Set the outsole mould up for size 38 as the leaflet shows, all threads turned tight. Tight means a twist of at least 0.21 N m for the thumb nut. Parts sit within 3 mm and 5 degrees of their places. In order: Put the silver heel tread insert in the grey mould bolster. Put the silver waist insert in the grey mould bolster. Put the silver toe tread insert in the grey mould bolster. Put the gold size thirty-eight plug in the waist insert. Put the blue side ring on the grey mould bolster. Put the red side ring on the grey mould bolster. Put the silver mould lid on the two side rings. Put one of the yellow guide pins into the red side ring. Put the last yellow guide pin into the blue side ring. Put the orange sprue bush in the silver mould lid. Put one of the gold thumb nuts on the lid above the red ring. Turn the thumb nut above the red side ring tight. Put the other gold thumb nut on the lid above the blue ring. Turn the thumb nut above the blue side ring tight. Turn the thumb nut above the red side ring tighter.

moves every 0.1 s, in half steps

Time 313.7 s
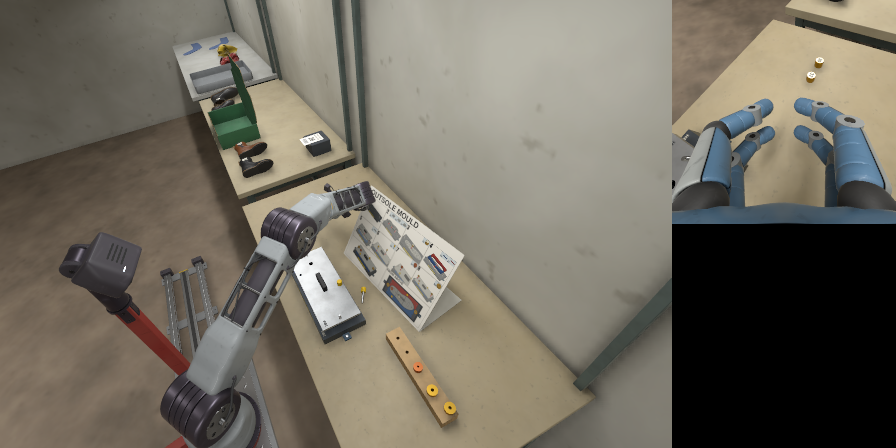C544 R460724504436564543557502582023t518481646i518519646m482519647r482481646e454648403

B501574500
B500576500
B500577499
B501578499
B500578499
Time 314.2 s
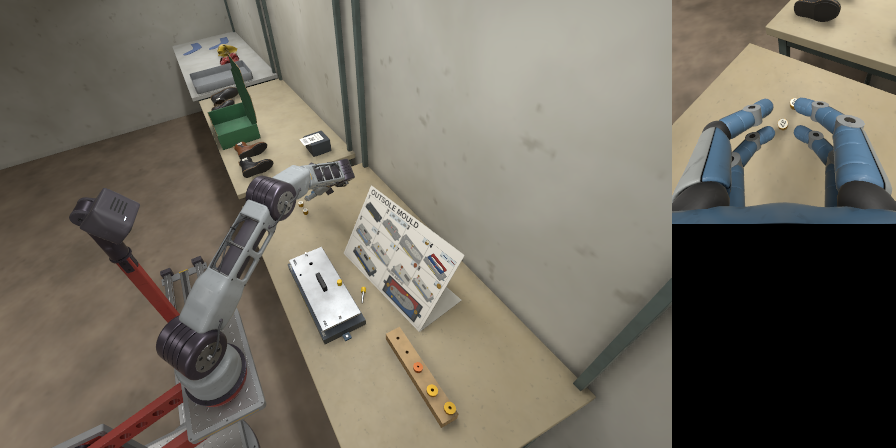C544 R445724540436564544558502582023t518481646i518519646m482519647r482481646e438648439

B500578499
B500578499
B500579499
B500578499
B500577499
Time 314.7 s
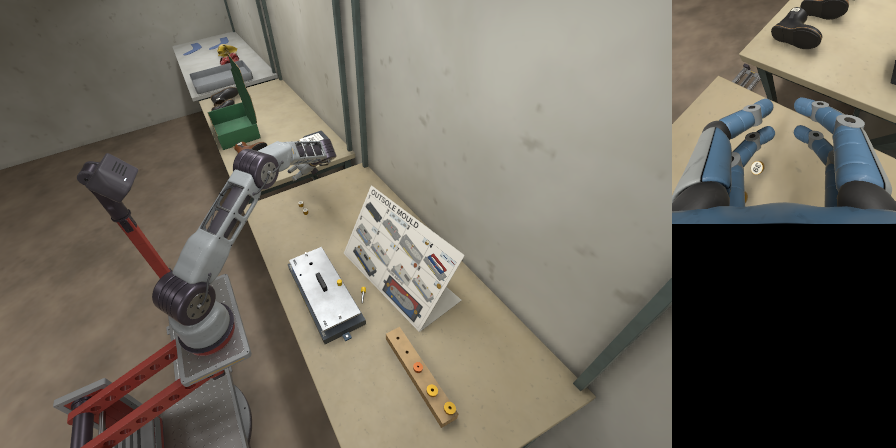C544 R428724577436564544558502581023t518481646i518519646m482519647r482481646e421648476

B500575500
B500574500
B500572499
B500570499
B500567499
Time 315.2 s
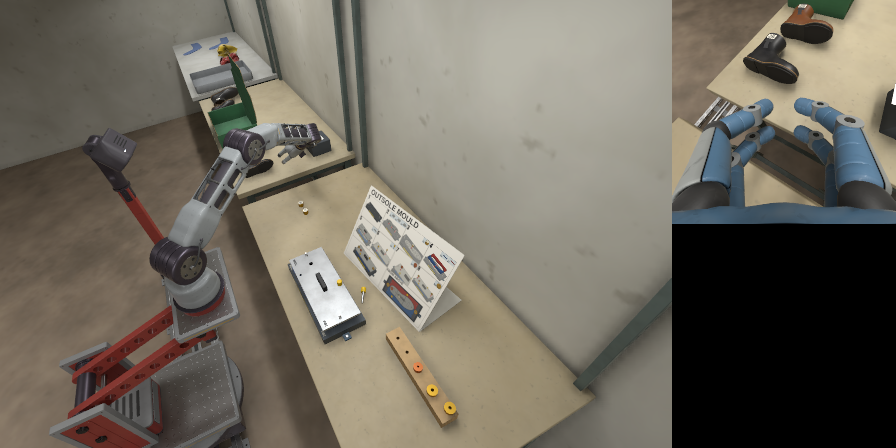C544 R413724611437564544558502581023t518481646i518519646m482519647r482481646e406648510

B500564499
B500562499
B500559500
B500555500
B500551499
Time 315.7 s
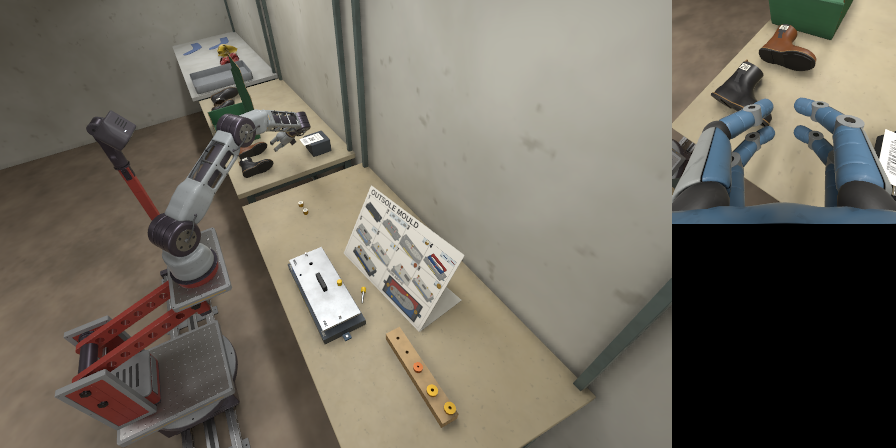C544 R401724638437564544558502581023t518481646i518519646m482519647r482481646e393648539

B499547499
B499544500
B500539500
B500535500
B500530499
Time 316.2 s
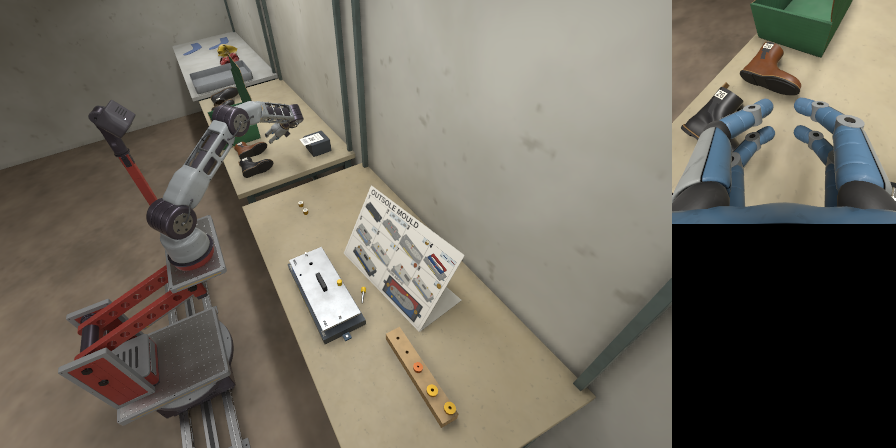C544 R391724660437564544558502581023t518481646i518519646m482519647r482481646e383648558

B500526500
B500521500
B500516500
B500511499
B500506500
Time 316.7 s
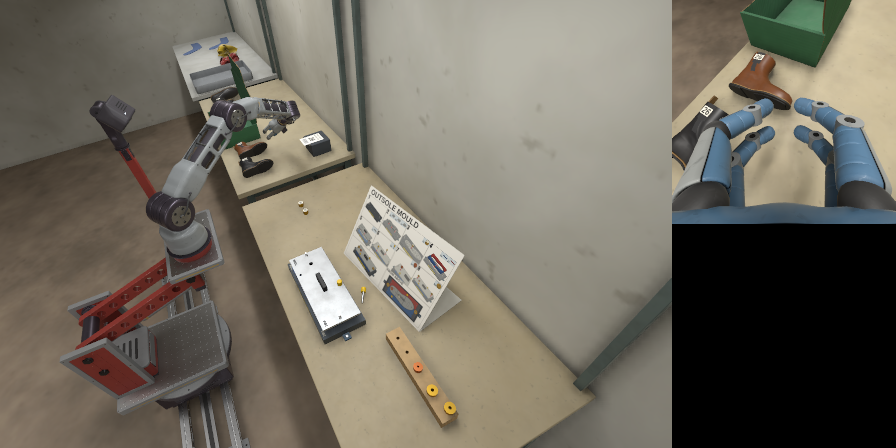C544 R387724669437564544559502581023t518481646i518519646m482519647r482481646e379648568

hold
hold
hold
hold
R505480490500498498500t500498500i500502500m500502500r500498500
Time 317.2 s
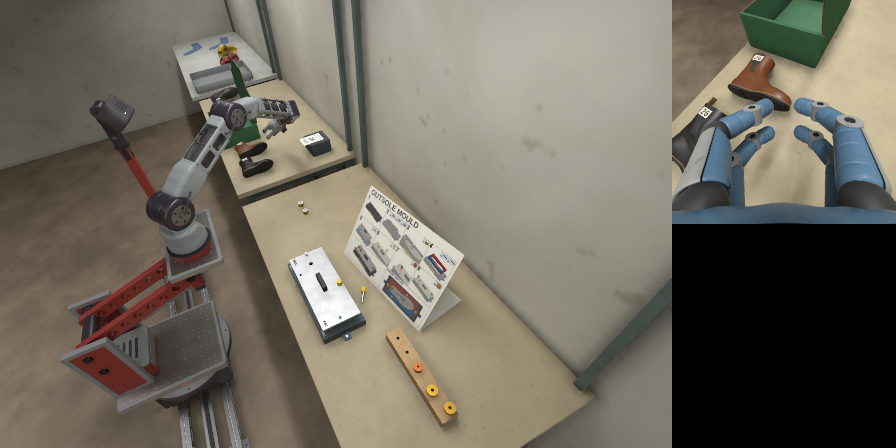C544 R387724669437564544558502581023t518481646i518519646m482519647r482481646e379648568

R510464477502496494500t500496500i500504500m500504500r500496500
R524468445503492484500i500503500
R538488414504488476500m500502500r500498500
R549494389506484470500
R554498377506480468500
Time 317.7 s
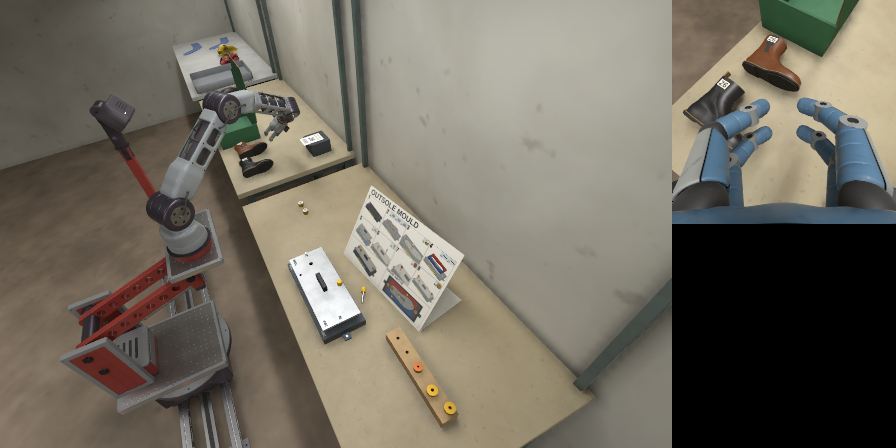C544 R394719653444571542551490585030t518477646i518523646m482523647r482477646e379633558

R554498373502478468500
R556498373500476470500
R556498373500476470500
R556498373498474470500
R556498373496474472500
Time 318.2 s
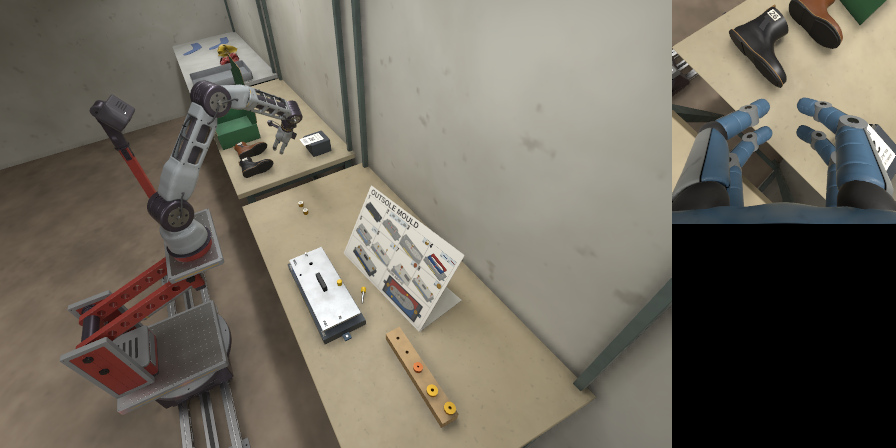C544 R409719620457584534528477593030t518477646i518523646m482523647r482477646e379618540

R556498373496472474500
R558500374494472476500
R556498373492472475500
R558500374491470477500
R556498373491470479500
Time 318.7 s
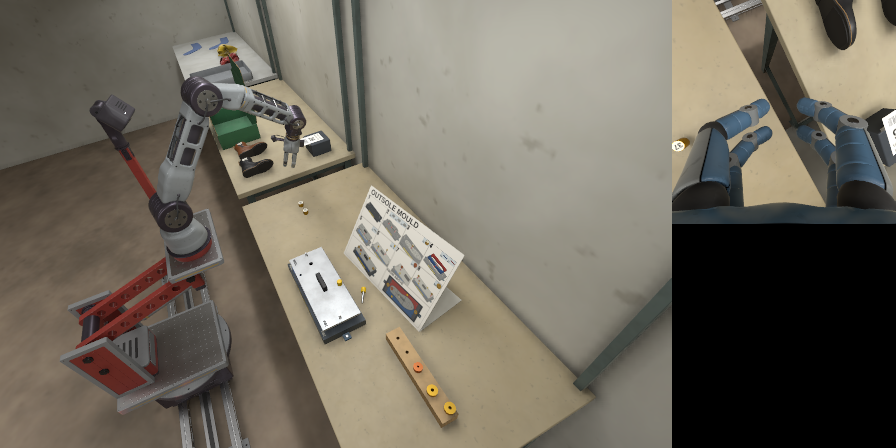C544 R424718586470593522499477597030t518477646i518523646m482523647r482477646e379609526

R558500374489470481500
R558498376487470483500
R558500376487468485500
R558500374485468485500
R558498374485468487500
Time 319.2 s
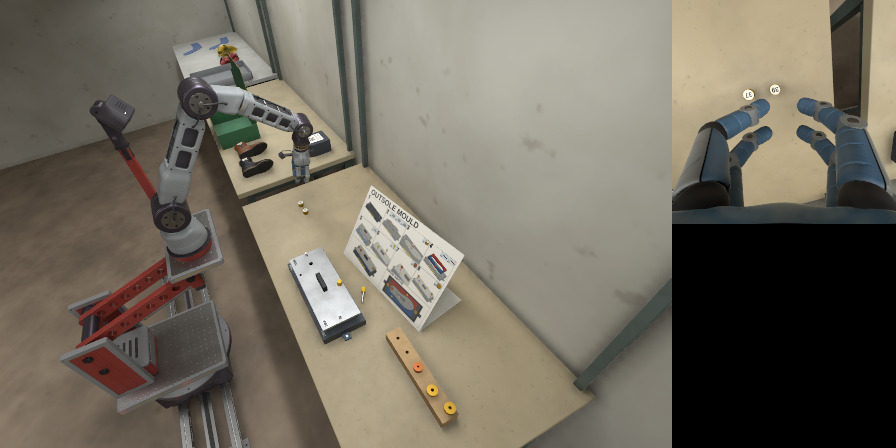C544 R439719553481598506470488595030t518477646i518523646m482523647r482477646e380606514

R560500376485468491500
R560500374484466493500
R560500374482466493500
R560498374482466495500
R560500376482468497500
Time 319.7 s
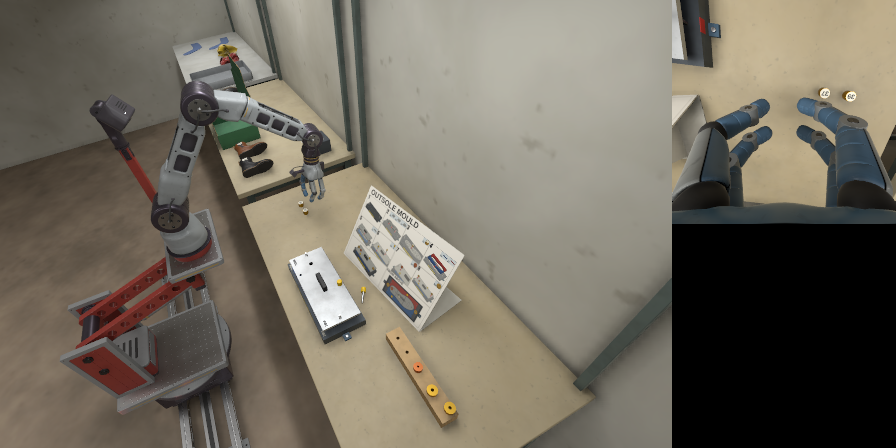C544 R454718520488599488443503582030t518477646i518523646m482523647r482477646e385607505

R560502376482468501500
R560502376480466503500
R560502374480466503500
R560500374480468505500
R562500374482468507500
